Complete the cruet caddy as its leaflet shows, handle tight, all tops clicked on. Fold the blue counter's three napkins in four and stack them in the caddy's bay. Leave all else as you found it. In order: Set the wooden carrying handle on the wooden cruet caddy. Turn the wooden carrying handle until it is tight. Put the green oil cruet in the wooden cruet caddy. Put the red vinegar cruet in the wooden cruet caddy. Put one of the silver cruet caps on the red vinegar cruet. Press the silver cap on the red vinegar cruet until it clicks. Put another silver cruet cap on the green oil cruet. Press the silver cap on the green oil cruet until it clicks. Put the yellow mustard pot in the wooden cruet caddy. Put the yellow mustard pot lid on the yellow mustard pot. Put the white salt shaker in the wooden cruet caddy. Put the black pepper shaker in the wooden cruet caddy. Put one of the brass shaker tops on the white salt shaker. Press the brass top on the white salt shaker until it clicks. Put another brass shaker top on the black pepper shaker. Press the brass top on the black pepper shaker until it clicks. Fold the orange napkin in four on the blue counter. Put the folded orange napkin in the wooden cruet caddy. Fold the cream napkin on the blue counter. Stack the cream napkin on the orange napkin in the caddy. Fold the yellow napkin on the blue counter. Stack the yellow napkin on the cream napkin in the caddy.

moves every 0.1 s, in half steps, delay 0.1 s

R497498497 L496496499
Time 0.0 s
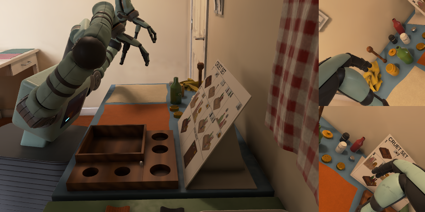C521 R472556505500600500599500485081t513490603i518589604m503590605e447533437 L478548592500600500401500515081t513510603i518411604m503410605e430559638

B501496500
B502486500
B503472500
B505460500
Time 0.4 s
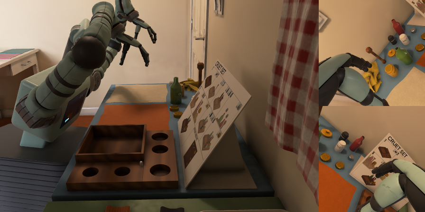C521 R472556500500600499599500485081t513490603i518589604m503590605e447533430 L478549587500600499401500515081t513510603i518411604m503410605e430558632

R496496487 B507450500
B507444500
B507441500
B507443500
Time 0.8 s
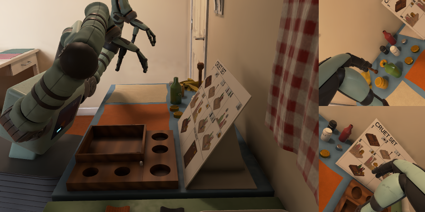C521 R472556474500600500599500484081t513490603i518589604m503590605e446533406 L477548561500600500401500515081t513510603i518411604m503410605e430558608

B507447500
B506454500
B505465500
B503478500
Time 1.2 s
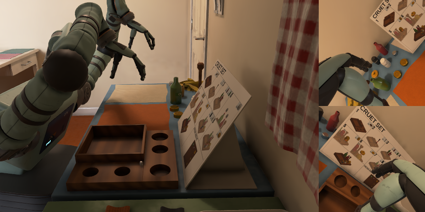C521 R471556453500600500599500485081t513490603i518589604m503590605e446533386 L477548539500600500401500515081t513510603i518411604m503410605e429559587

B501491500
hold
hold
hold
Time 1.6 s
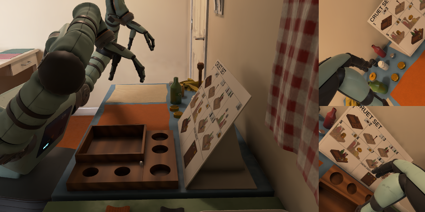C521 R471556453500600500599500485081t513490603i518589604m503590605e446533384 L476548539500600500401500515081t513510603i518411604m503410605e429559585

hold
hold
hold
hold
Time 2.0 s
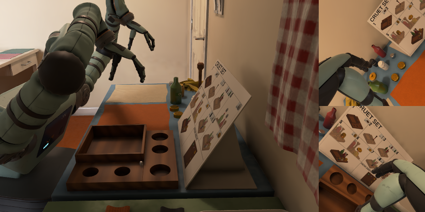C521 R471556452500600500599500485081t513490603i518589604m503590605e446533384 L477548538500600500401500515081t513510603i518411604m503410605e429559585

hold
R497498497
R497502494503500503500
R496504496504500507500e504508493
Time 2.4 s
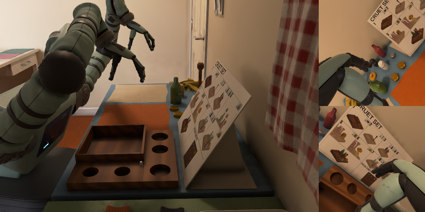C521 R471556452499600501599501485081t513490603i518589604m503590605e446533383 L477548538500600500401500515081t513510603i518411604m503410605e429559585

R496508496506498511500e501506490
R494512497509498514500e501508484
R491516494513500518500e503512480
R489518494517500522500e504516476
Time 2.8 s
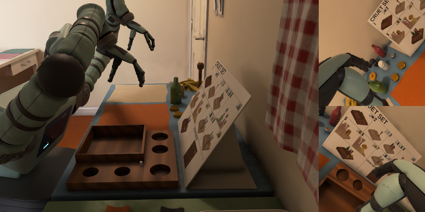C521 R470560451488599507598513486081t513490603i518589604m503590605e446535380 L477548538500600500401500515081t513510603i518411604m503410605e429559585

R486518497520500525500e503516475
R483518500523502531500e501518473
R479514504530504535500e500520469
R475510506534508539500e498522465
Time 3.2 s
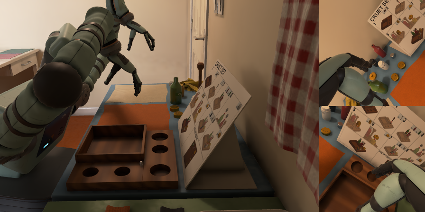C521 R466564453466591525592537489081t513490603i518589604m503590605e446538374 L477548538500600500401500515081t513510603i518411604m503410605e429559585

R472504509540512545500e495522462
R470494513544514549500e494526460
R469478517549518553500e492526462
R469460523554522559500e492528462
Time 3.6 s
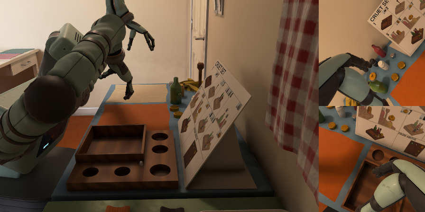C521 R459562457442559556571571498081t513490603i518589604m503590605e444543365 L477548538500600500401500515081t513510603i518411604m503410605e429559585

R469438529560524562500e494530463
R475418529564526566500e494530466
R486400523566528573500e493530468
R503388511565532580500e494530472
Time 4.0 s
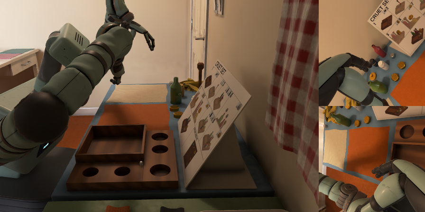C521 R454543464442495581530591527081t513490603i518589604m503590605e442548358 L476548538500600500401500515081t513510603i518411604m503410605e429559585

R527386495562536588500e493532470
R549392478559538597500e488530469
R572406461558540604500e490534470
R591430447554540608500e487532470
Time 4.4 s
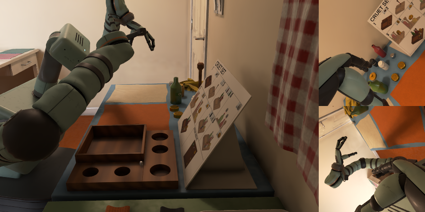C521 R467518460495434575480574564081t513490603i518589604m503590605e439554351 L477548538500600500401500515081t513510603i518411604m503410605e429559585

R607460434549538613500e484530470
R611494427544534615500e483528472
R607530422540534617500e483528475
R595560417537534617500e477522475
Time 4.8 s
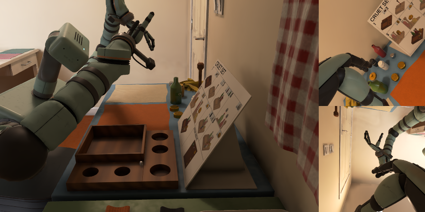C521 R494517444571445543460518590081t513490603i518589604m503590605e435559345 L477548538500600500401500515081t513510603i518411604m503410605e429559585

R584584403531538614500e467520471
R566598378524546607500e452512467
R545612351517552600500e433506463
R516610334514556592500
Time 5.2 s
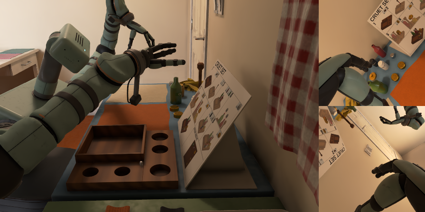C521 R511541416599514508496478598081t513490603i518589604m503590605e423561338 L477548538500600500401500515081t513510603i518411604m503410605e429559585

R484608336514554589500
R454600349514548583500
R431590368516540578500
R417578391518534571500
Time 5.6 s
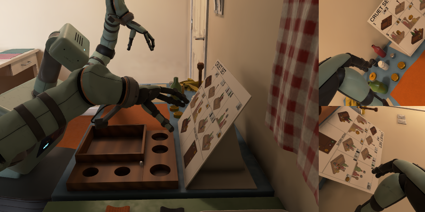C521 R502566382569570482544480588081t513490603i518589604m503590605e404562332 L477548538500600500401500515081t513510603i518411604m503410605e429559585

R407564412518528565500
R404550432519520558500
R406538447520516551500
R413528460519512544500
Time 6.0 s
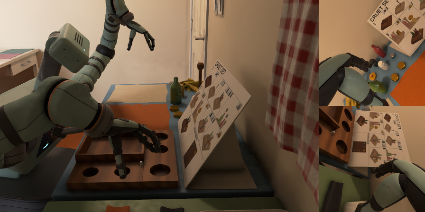C521 R480579367529595486564492577081t513490603i518589604m503590605e389562331 L477548538500600500401500515081t513510603i518411604m503410605e429559585

R423520470516508535500
R433512477513506530500e470508502
R443506484513504524500e480510500
R457504489510502518500
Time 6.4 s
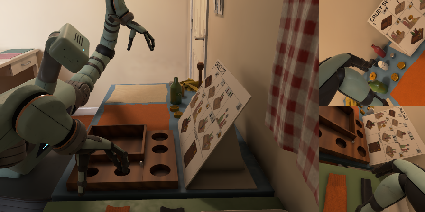C521 R464583362506600496568498573081t513490603i518589604m503590605e380564332 L477548538500600500401500515081t513510603i518411604m503410605e429559585

R470502493507502513500
R482498496
R490496499500500503500
hold
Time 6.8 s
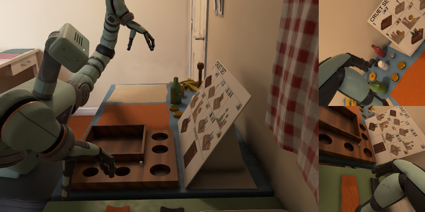C521 R460584360500600500569500572081t513490603i518589604m503590605e377564332 L477548538500600500401500515081t513510603i518411604m503410605e429559585

hold
R500498500
hold
hold
L500498503
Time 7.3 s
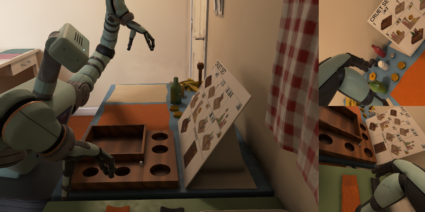C521 R460584360500600499569500572081t513490603i518589604m503590605e377564332 L477548538500600500401500515081t513510603i518411604m503410605e429559585

L504498507497498500500
L510498513493496501500
L517498520492494503500
L523500525490494502500
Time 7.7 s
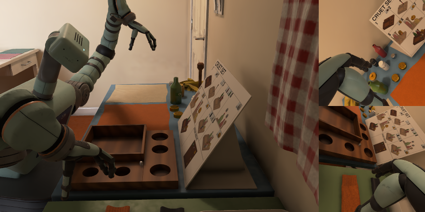C521 R460584360500600499569500572081t513490603i518589604m503590605e377564332 L479548540499600496401499512081t513510603i518411604m503410605e429560586

L529502531489492503500
L534506534486490503500
L541508535486490503500e511518506
L547512538484490504500e520520503
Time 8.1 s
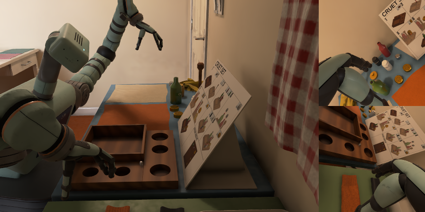C521 R460584361500600499569500572081t513490603i518589604m503590605e377564332 L487550547497599486400498506081t513510603i518411604m503410605e430563587

L556516540483490503500e524522501
L560524539484490504500e524520498
L563528536486490506500e527518495
R497496500 L567528532487492504500e532514493
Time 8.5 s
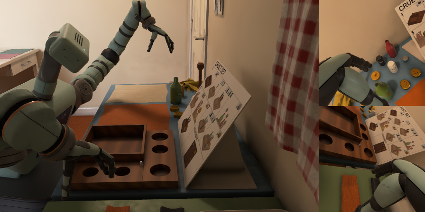C521 R460584361500600499569500572081t513490603i518589604m503590605e378564332 L501555555494596473400493499081t513510603i518411604m503410605e435567586

L568530527492492503500e538512490
L568532525496490504500e535508487
L568532519499492504500e537502483
L567528515503492503500e541498478
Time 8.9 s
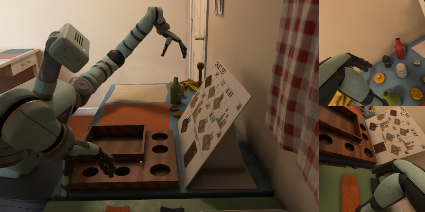C521 R460584361500600499569501572081t513490603i518589604m503590605e377564332 L517562561492594467401489494081t513510603i518411604m503410605e443568584

L564522512507492501500e541492475
L557516513510492498500e534484477
L550508515513492498500e527480476
L544502518516492498500e527476473
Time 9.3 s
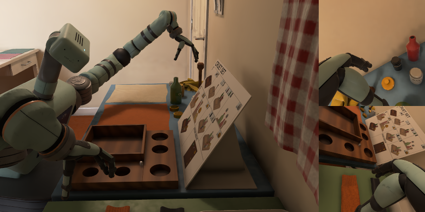C521 R460584361500600499569501572081t513490603i518589604m503590605e377564332 L530567564492596473401488488081t513510603i518411604m503410605e450564579

L538494521518490496500e525474474
L531488525518490496500e518474476
L522482527518490496500e512470479
L513478530520490494500e505472483
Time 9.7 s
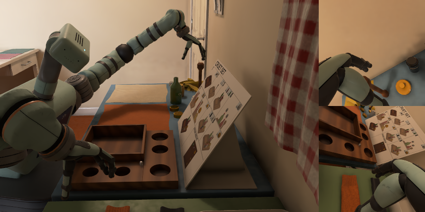C521 R460584361500600499569501572081t513490603i518589604m503590605e377564332 L538565570495599485402492479081t513510603i518411604m503410605e453558574

L510478530518492496500e507476482
L506478525516494496500e507478484
L503478523513494496500e504482487
L500480517510494496500e504486490
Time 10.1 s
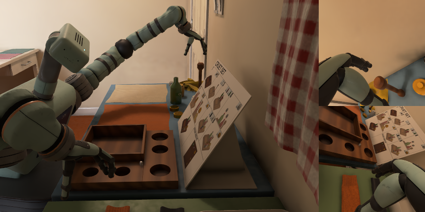C521 R460584361500600499569501572081t513490603i518589604m503590605e377564332 L540561576499600497404498474081t513510603i518411604m503410605e454553571

L497486511e504492493
L497492506503498500500
hold
hold
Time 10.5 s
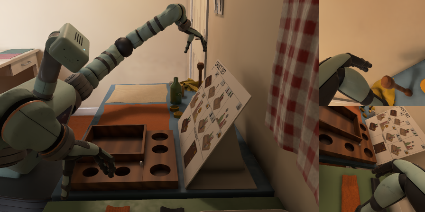C521 R460584361500600499569500572081t513490603i518589604m503590605e377564332 L540559578500600500404500472081t513510603i518411604m503410605e454551570

L497498500
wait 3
L494494500
hold
L496496499
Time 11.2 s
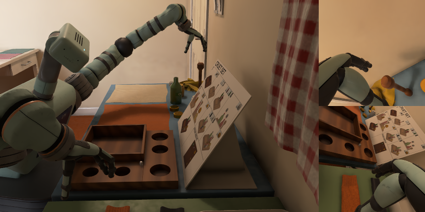C521 R460584361500600499569500572081t513490603i518589604m503590605e377564332 L540559578500600500404500472081t513510603i518411604m503410605e453551570

hold
hold
L504506501t500499500i500501500m500502500
L511516506t500493501i500507501m500507500
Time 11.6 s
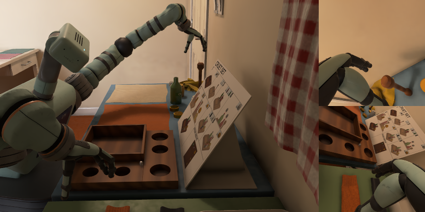C521 R460584361500600499569500572081t513490603i518589604m503590605e377564332 L540559578500600500404500472081t513510603i518411604m503411605e454552570

L521528510t500489501i500512501m500512500
L527534510t500487501i500513501m500512500
L524538510t500494500i500505500m500506500
L518540507t500495500i500504500m500505500
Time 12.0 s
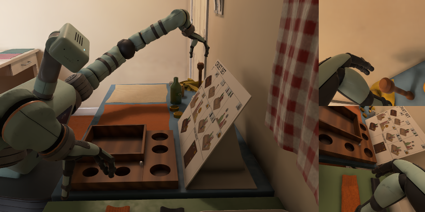C521 R460584361500600499569500572081t513490603i518589604m503590605e377564332 L546567580499600500404499472062t513498605i518424606m504423605e457554569

L507540504t500495500i500503500m500502500
L499536501t501481499i500512499m500507499
L497526500t500496500i500502500m500501500
L497518500t500503500i500498500
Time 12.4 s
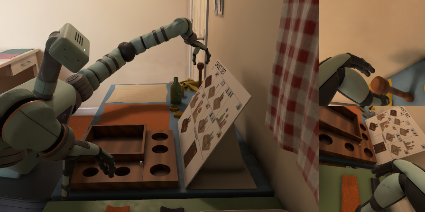C521 R460584361500600499569500572081t513490603i518589604m503590605e377564332 L547576581500600500404500472044t513486604i518432605m504428605e456558572

L497508497
hold
L497496500
hold
Lt500498500i500502500m500503500
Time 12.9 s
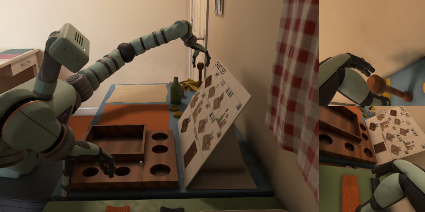C521 R460584361500600499569500572081t513490603i518589604m503590605e377564332 L547577581500600500404500472056t513495605i518427605m504426605e455558572

Lt500496500i500504500m500505500
L499496501i500504500m500505500
Lt500496500i500505500m500505500
Lt500496500i500505500m500505500
Lt500496500i500505500m500505500
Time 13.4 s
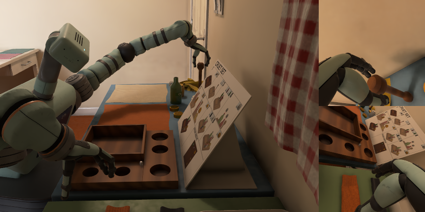C521 R460584361500600499569500572081t513490603i518589604m503590605e377564332 L548577581500600500404499472047t513491605i518432605m504432605e455558572

Lt500496500i500505500m500505500
Lt500496500i500505500m500505500
Lt500496500i500505500m500505500
Lt500496500i500506500m500505500
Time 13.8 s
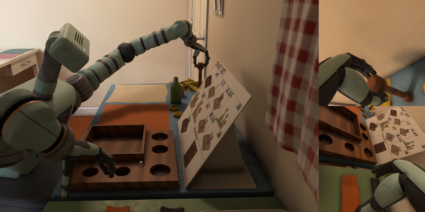C521 R460584361500600499569500572081t513490603i518589604m503590605e377564332 L548577581500600500404500472036t513486605i518438605m504438605e455558572

Lt500496500i500506500m500505500
Lt500495500i500506500m500505500
Lt500499500i500502500m500501500
Lt501480495i500512496m500505498
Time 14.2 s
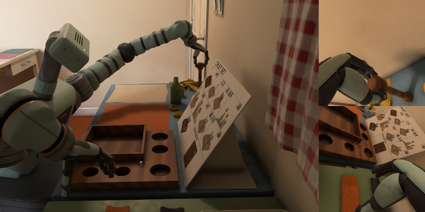C521 R460584361500600499569500572081t513490603i518589604m503590605e377564332 L547577581500600500404500472030t513484605i518442606m504442606e455558572

Lt503463485i499523490m500511495
Lt506453474i499530484m500516492
Lt506455475i499529485
Lt506455475i499531485m501518493
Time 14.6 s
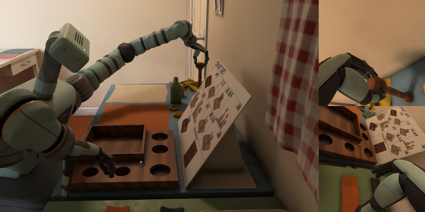C521 R460584361500600499569500572081t513490603i518589604m503590605e377564332 L548577581500600500404499472025t513481604i518444605m502443605e455558572

hold
hold
hold
Li499532484m502519491
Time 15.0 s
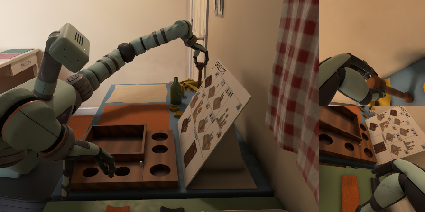C521 R460584361500600499569500572081t513490603i518589604m503590605e377564332 L548577581500600500404500472025t513480604i518444605m502442606e455558572

hold
hold
hold
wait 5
L496486499
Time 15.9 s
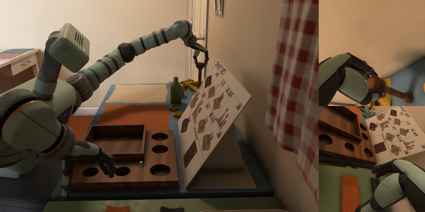C521 R460584361500600499569500572081t513490603i518589604m503590605e377564332 L548577581500600500404500472025t513480604i517444605m502443605e455558572

L496472499
L491456492501502499500
L484448482501504499500
L470452459500508500500
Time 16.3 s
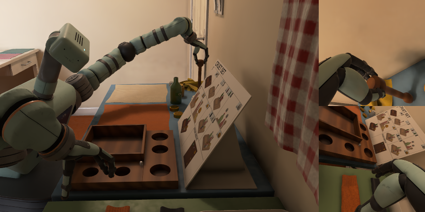C521 R460584361500600499569501572081t513490603i518589604m503590605e377564332 L547571580500600500404500473025t513480604i517444605m502443605e456556571

L455462440500510500500e476484513
L450468431500512500500
L447470428499512501500
L448472427499512501500
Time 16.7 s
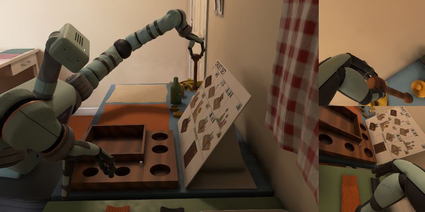C521 R460584361500600499569500572081t513490603i518589604m503590605e377564332 L538563566501600501402501480025t513480604i517444605m502443605e449553575

L448476427499510501500
L447480426499510501500
L447484423499510501500
L447488423499508501500
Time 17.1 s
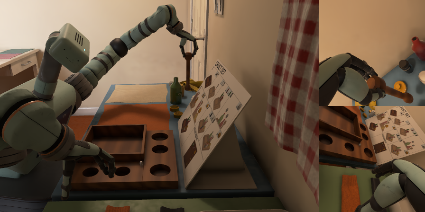C521 R460584361500600499569501572081t513490603i518589604m503590605e377564332 L527558550501600501401501488025t513480604i517444605m502443605e446553576

L448490424499506501500
L450494423499504501500
L448496421499504501500
L448498421499504501500
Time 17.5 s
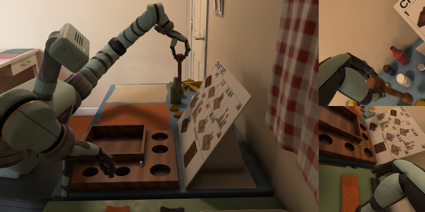C521 R460584361500600499569501572081t513490603i518589604m503590605e377564332 L516557533501600501400501492025t513480604i517444605m502443605e446551575

L448498421499504501500
L451498421e522486477
L454498421499502501500
L457498418499502501500t504456475m502520491
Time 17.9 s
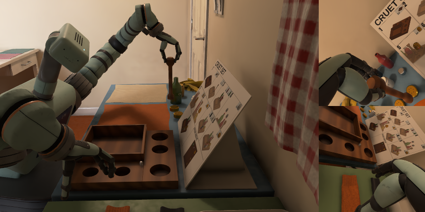C521 R460584360500600499569500572081t513490603i518589604m503590605e377564332 L505557515501600501400501494025t513480604i517444605m502443605e449547571

L458498417
L461496417e532474450
L465496416
L471498415
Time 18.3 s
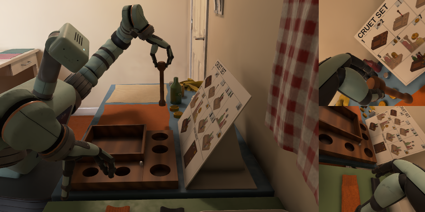C521 R460584360500600499569501572081t513490603i518589604m503590605e377564332 L497557497500600501400500495024t511480604i517445605m501443605e455540561

L471496415499498501500
L474496415499496501500
L478496414499496499500e526476422
L481496414499496499500e529484416
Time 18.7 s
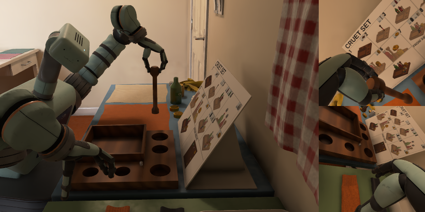C521 R460584360500600499569500572081t513490603i518589604m503590605e377564332 L491557477500600501400500493024t511481604i517445605m501443605e459532545

L483498414499496501500e519482415
L483496414499496499500e510480412
L482496413499494499500e505484412
L482496413
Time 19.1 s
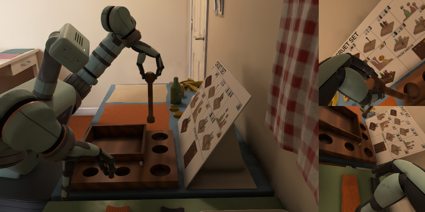C521 R460584360500600499569501572081t513490603i518589604m503590605e377564332 L488557457500600501401500489024t511481604i517445605m501443605e461527525

L483498414499496499500
L485496415499494499500
L485496415497494500500
L485496415499496499500
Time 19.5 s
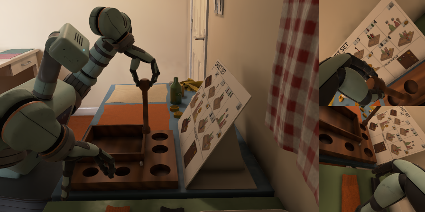C521 R460584360500600499569501572081t513490603i518589604m503590605e377564332 L485557437500600501401500484024t511481604i517445605m501443605e457525505

L486496420499496499500t508455475i499530484m503521490e485516410
L486498428499496499500e485522418
L489504442e491526432
L493516465499498499500e507530459
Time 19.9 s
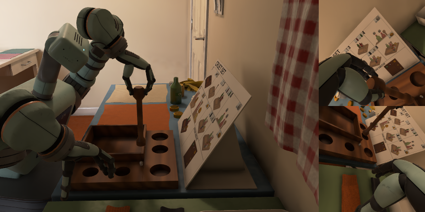C521 R460584360500600499569500572081t513490603i518589604m503590605e377564332 L482557419500600501402500481024t512481604i518445605m501443605e453528487

L496526484e515526481
L497524497
L497518503
hold
